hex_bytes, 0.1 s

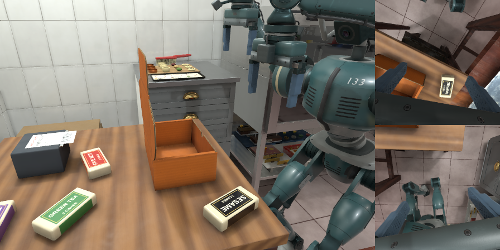R 167 100 842, 0 100 0, -49 0 87, 110. L 195 167 549, 0 100 0, 49 0 -87, 110. Base. Camera 385, 0 41 91, 100 0 0

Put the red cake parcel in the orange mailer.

8008008008008008000008008008008008008000008A077288C
